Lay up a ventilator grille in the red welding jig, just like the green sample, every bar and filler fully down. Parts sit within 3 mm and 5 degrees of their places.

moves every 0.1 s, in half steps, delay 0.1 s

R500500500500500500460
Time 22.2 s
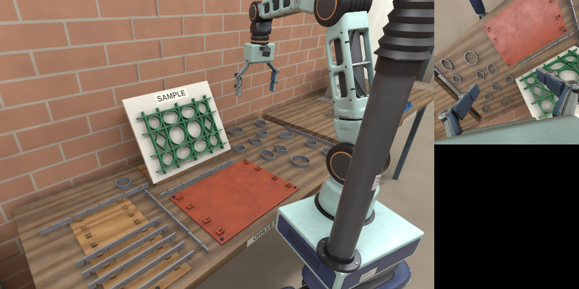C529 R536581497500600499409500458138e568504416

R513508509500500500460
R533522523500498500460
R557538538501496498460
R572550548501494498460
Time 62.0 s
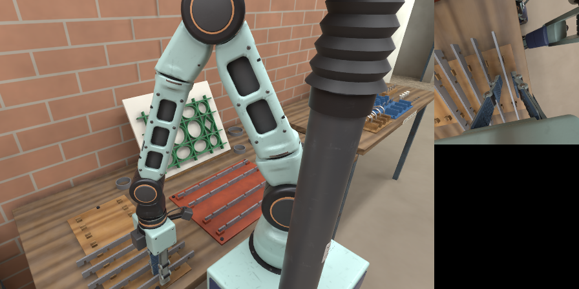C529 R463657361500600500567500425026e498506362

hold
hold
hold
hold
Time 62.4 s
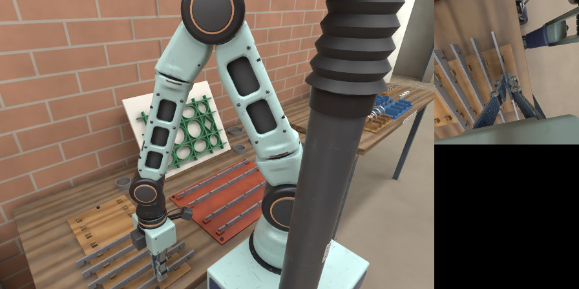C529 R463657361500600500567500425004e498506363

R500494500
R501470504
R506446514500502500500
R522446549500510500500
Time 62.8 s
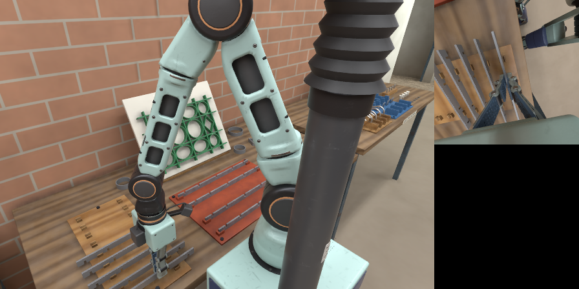C529 R463651362500600500566500425004e505503362

R540458586500520500500
R549478608499528499500
R553492618501534499500
R554500619501538499500
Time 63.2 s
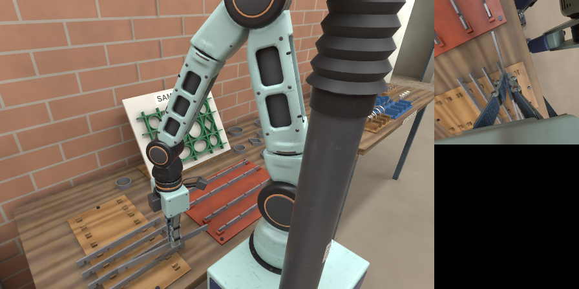C529 R473645384500600499551499414004e516500366

R556502621501542499500
R557502619501544499500
R559500618503548500500
R561500615504550499500e495510537
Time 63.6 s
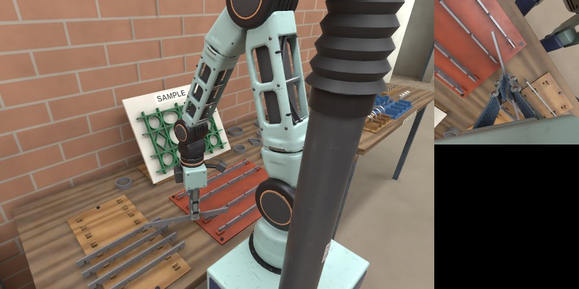C529 R485645409499600499519499402004e517501374

R568500613503550497500e494512541
R573502609501550499500e499514547
R580500608501552499500
R585500602501552499500
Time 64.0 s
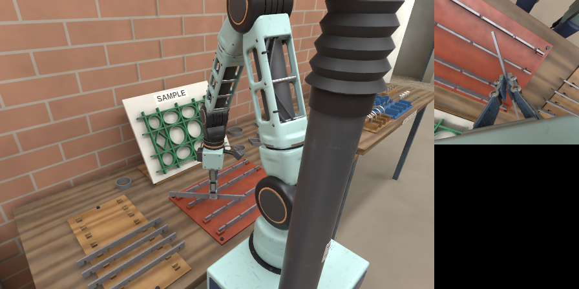C529 R501645433500600499481499402004e517504384

R589500595501550499500
R599500587501548499500
R605498582503546500500
R607498576503542500500
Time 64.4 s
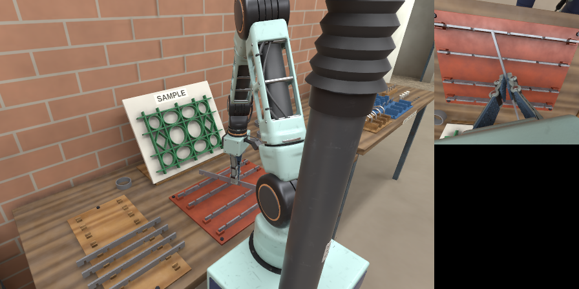C529 R521646452499600499447499415004e521509396

R607498570501536499500
R600502566501530499500
R593508559501526499500
R570516545501518499500
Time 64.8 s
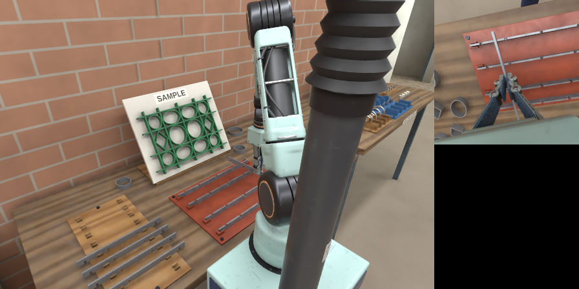C529 R543646467499600499428499430004e528515407

R543520528501510499500
R519514512
R504504504
hold
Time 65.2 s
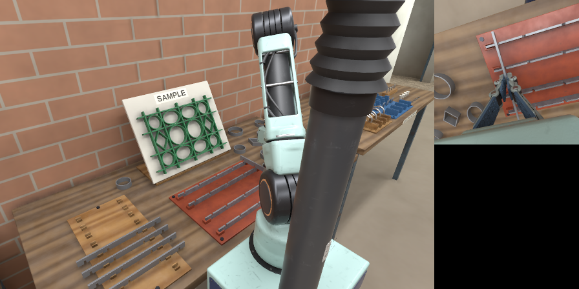C529 R549650471500600499425499434004e530518411

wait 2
R497502500
R496506499501500499500
R497508500
R500508500
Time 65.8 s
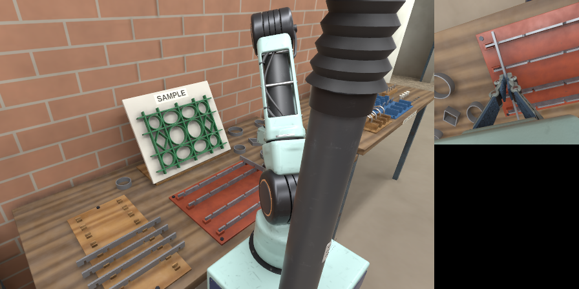C529 R549650471501600500425501434004e529518411

R500510500
R499510499
R499510499
R500510500
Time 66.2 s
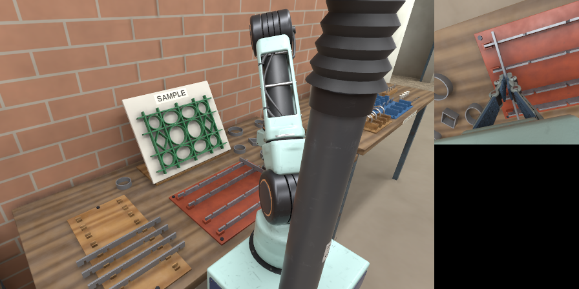C529 R549653471501600500425500434004e529519413

R501510501
R500510500
R500510500
R501508499
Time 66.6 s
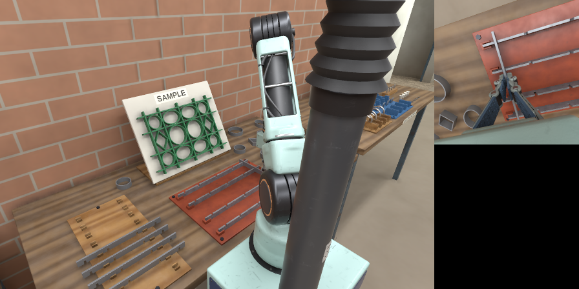C529 R549655471501600500425501434004e529521414

R501504499
hold
R500500500
hold
R500502500500500500515
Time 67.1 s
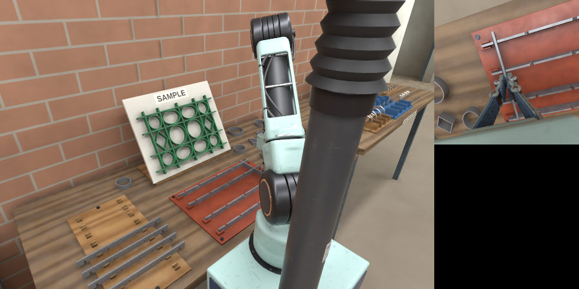C529 R549656471500600500425501434004e530521414

hold
hold
hold
R499494499
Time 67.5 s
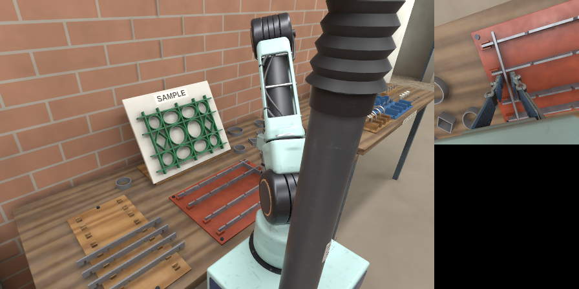C529 R549656471500600500425501434021e530521415

R497470497
R491446492500498500500e485474466
R464442468499490499500
R434454442499482499506
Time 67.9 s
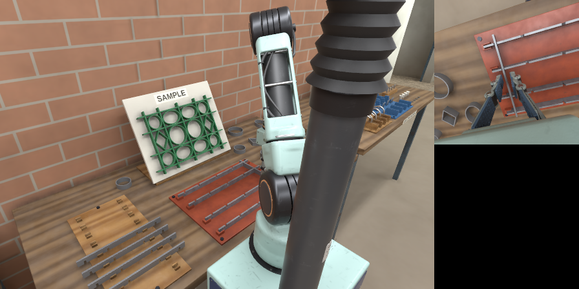C529 R547649469500600500426501433021e529518411

R415476424500474500500
R410492418500466500500
R408498417499462501500
R407500415499458501500
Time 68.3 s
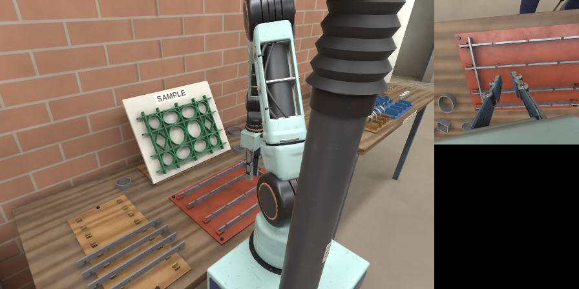C529 R529644452501600501443501418027e524509396

R408500417497456500500
R407500415497452500500
R407500415499450501500
R408500417499450501500
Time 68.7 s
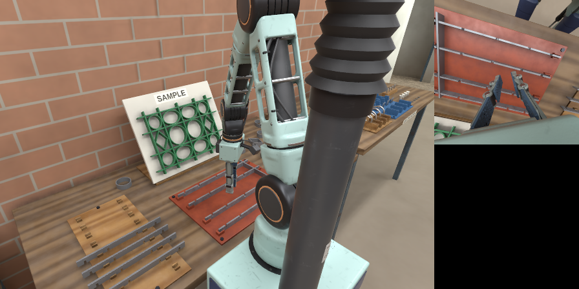C529 R506644432501600501478501402027e520503381

R407500415499450501500
R405500417499450501500
R408500417499450501500
R407500415499452501500
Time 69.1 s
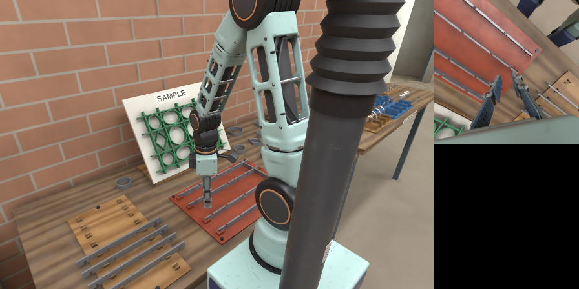C529 R486644413501600501516501401027e517501374

R405500414497454500500
R407502415497454500500
R407502415499458501500
R407500415497462503500
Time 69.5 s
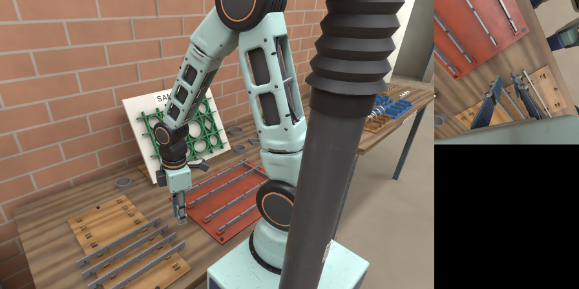C529 R466644395501600501548501412027e510502370

R411502419497468503500
R420508428499474501500
R438518446499482501500
R460524464499490501500
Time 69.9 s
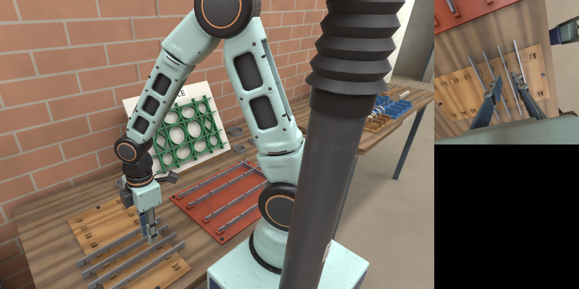C529 R449646379501600501565500424027e501506368

R480516483
hold
hold
hold
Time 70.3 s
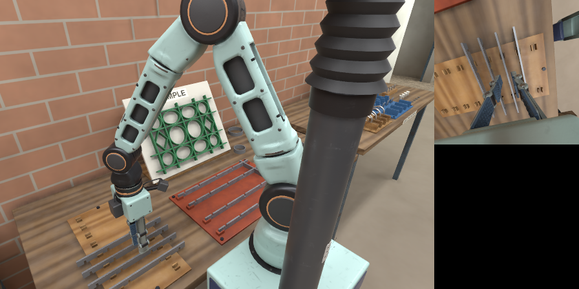C529 R447648377500600500566500425027e498507369

R504520501
R509538503e473514505
R506542503e470516505
R501534501e475514506
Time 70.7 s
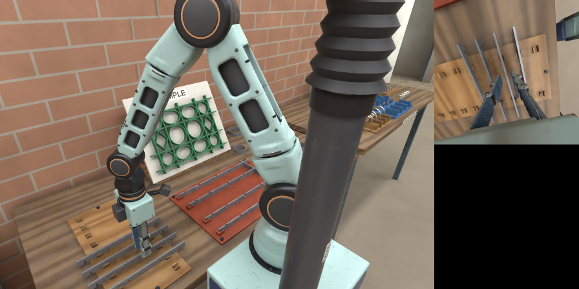C529 R448654378500600500566500425027e493509370

R500518500e485508505
R500504500500498500473e497502500
hold
hold
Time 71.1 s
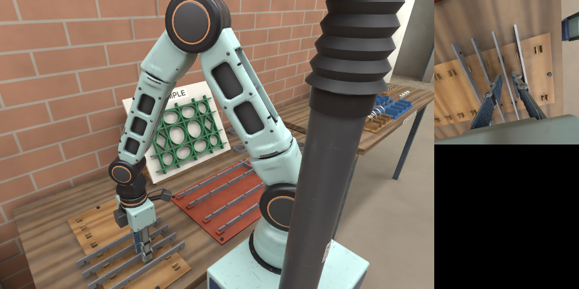C529 R448656378500600500567500426018e492510370

hold
hold
hold
R501496501
R503474503
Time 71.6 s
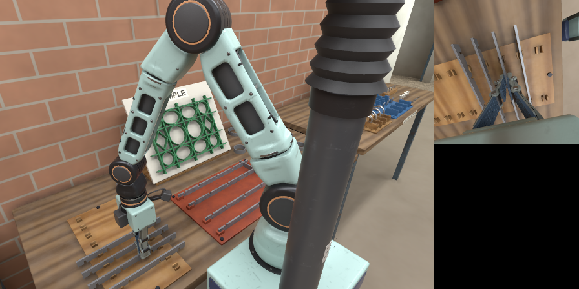C529 R448656378500600500567500426004e492510370

R510450510500502500500
R536446532499512501500
R563458558499522501500
R582474576500530500500
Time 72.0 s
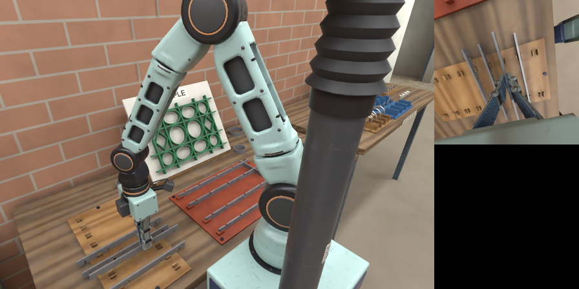C529 R453647383499600500562500422004e504504370

R588490582500538497500
R588498582500544497500
R589500583501548499500
R592500583501552499500
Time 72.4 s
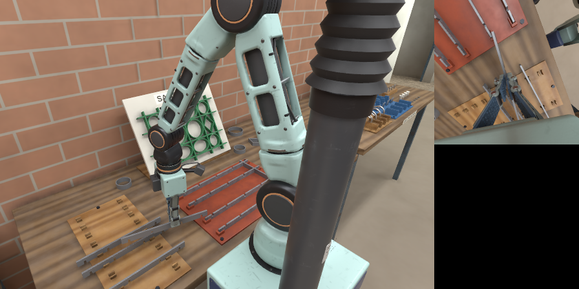C529 R472645400500600499536499407004e513502372

R592500583500554500500
R592500586500556500500
R591500585501556499500
R591500585501558499500
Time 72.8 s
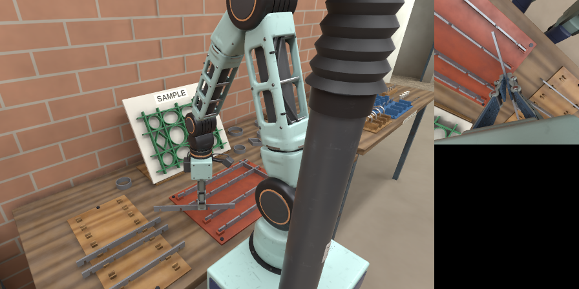C529 R489645416499600499501499400004e518502376

R591500585501558499500
R591498585501554499500
R591498585501552499500
R591500582501548499500
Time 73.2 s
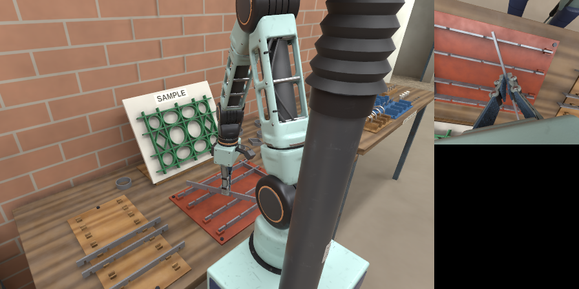C529 R511645437499600499455499411004e522505387

R589502583501544499500e504522554
R583504578501536499500
R575508569501528499500
R556516551501518499500
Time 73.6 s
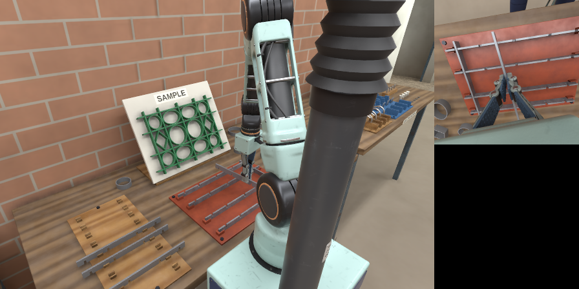C529 R530646454499600499430499429004e524510399

R534520531501510499500
R514514514
hold
hold
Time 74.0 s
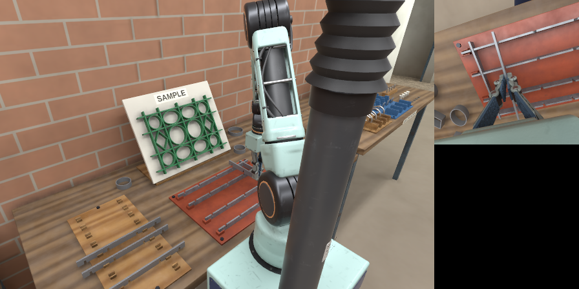C529 R537650460500600500425500434004e525513404

R500498500
hold
R500500500
R499504496
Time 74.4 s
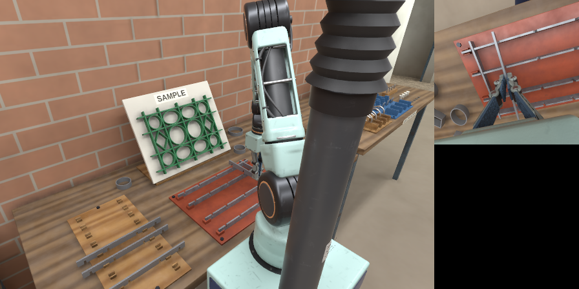C529 R537650460500600500425500434004e525513404

R499506496
R499508499
R500510500
R501510501
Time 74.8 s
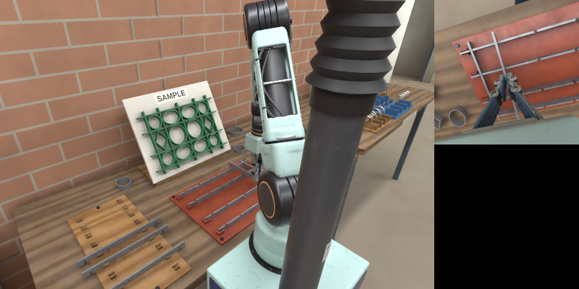C529 R537651460500600500425500434004e525514405

R500508500
R500508500
R500510500
R500510500
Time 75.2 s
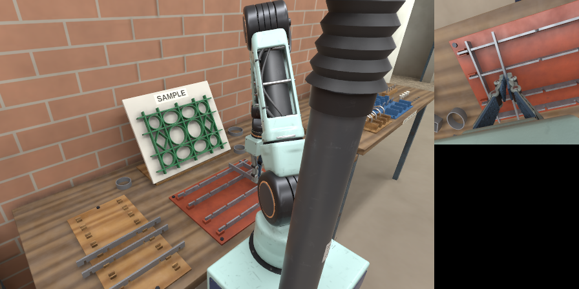C529 R537654460500600500425500434004e525515407

R500510500
R500510500
R500506500
R500502500
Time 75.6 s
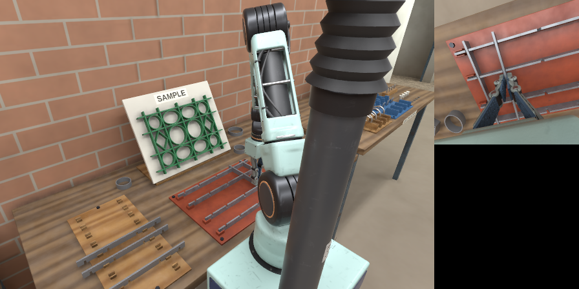C529 R537656460500600500425500434004e525516408

hold
hold
R500502500500500500515
hold
hold
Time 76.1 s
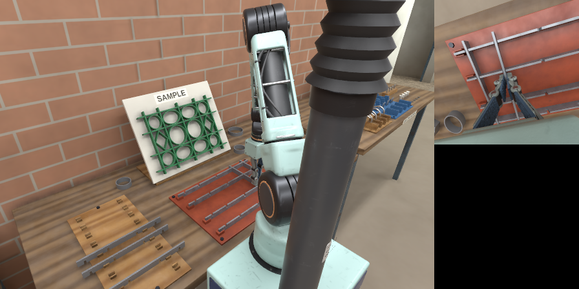C529 R537656460500600500425500434011e525516408

hold
R499484499
R497456497
R478442482500494500500
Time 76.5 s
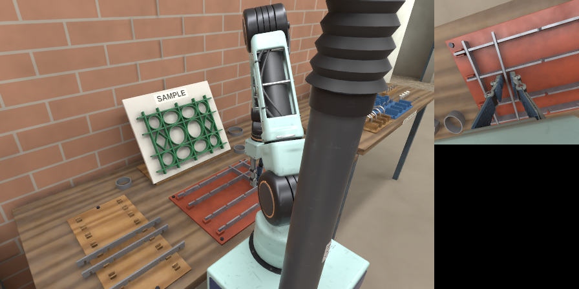C529 R537654460500600500425500434021e525514405

R446448458500484500500
R420466442500474500506
R405484431499466499500
R403496425499458499500
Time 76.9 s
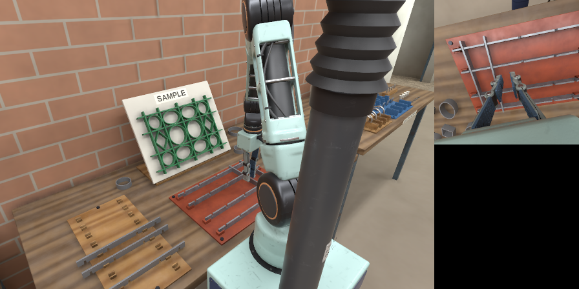C529 R524644450500600500436500424023e521507391

R403498425500454500500
R401498424499450501500
R400500425499448501500
R401502427499446501500
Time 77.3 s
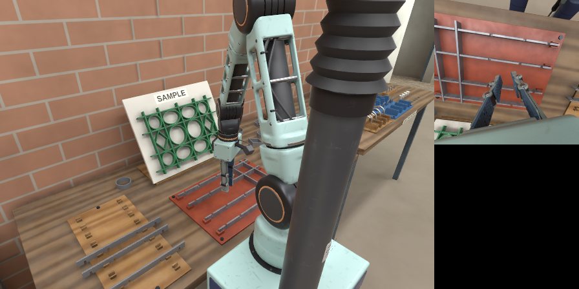C529 R503644434501600501467501406027e518503382

R400500425499444501500
R403500425499444501500
R403500425499442501500
R400500425499444501500
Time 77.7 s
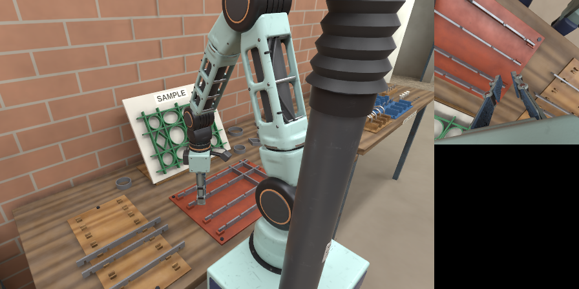C529 R481644417500600501508501400027e513503376

R400500425499448501500
R403500425499452501500
R401498427499454501500e460512484
R405502428499460501500
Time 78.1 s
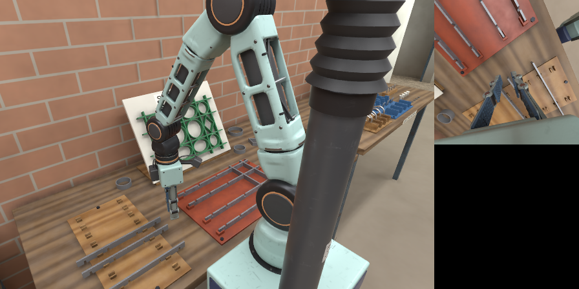C529 R460644401500600501546501411027e505505373

R410506429499466501500
R427512443499476501500
R448520461499486501500
R470520479499492501500
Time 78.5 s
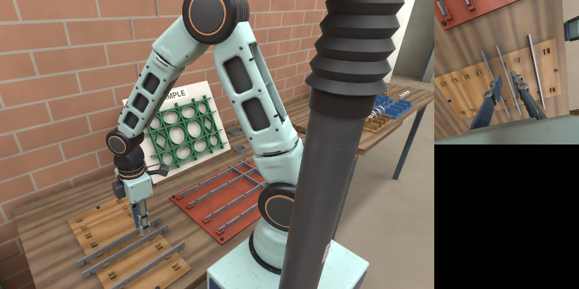C529 R442646387500600501565500424027e495509372

R487510493
hold
hold
hold
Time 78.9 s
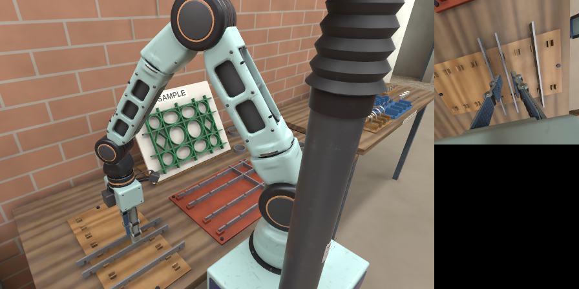C529 R439648386500600500567500425027e494510372

R504520501
R507540501
R504544501
R500534500
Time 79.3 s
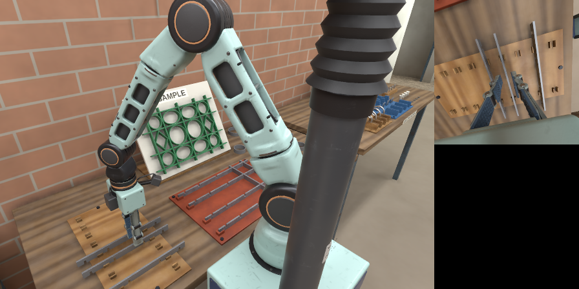C529 R440653386500600500567500425027e490512374

R500518500
R500506500500500503473
hold
R501500501500500500500
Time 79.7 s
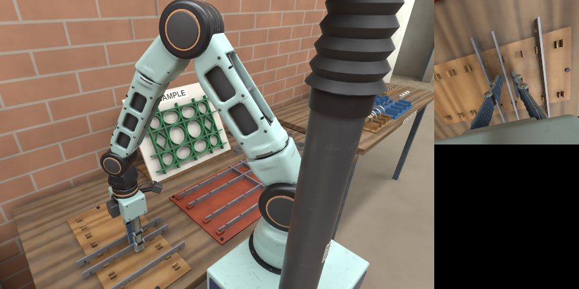C529 R440657386499600500567501425019e489513375

R500500500
hold
hold
R500494500
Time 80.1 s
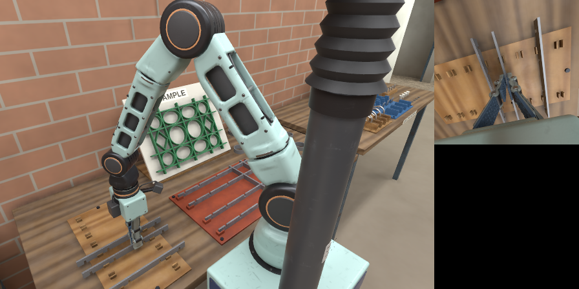C529 R440657386499600500567500425004e489513375

R503472503
R513448510500502500500
R544444532500514500500
R574458555500530500500
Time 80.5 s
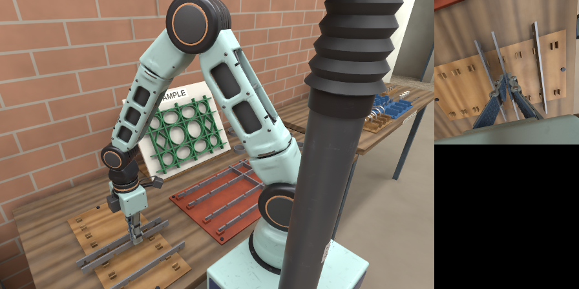C529 R443649388499600500565501424004e497508373

R593478571497544500500
R600492575499554499500
R605500576499562499500
R605500576501566499500
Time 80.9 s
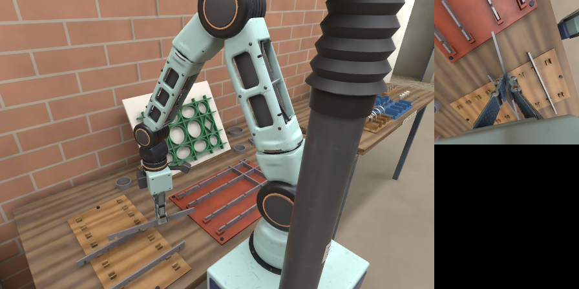C529 R463645403499600499535500406004e509504375

R605500576501570499500
R602500576500572497500
R603500577499572499500
R605500579500572500500
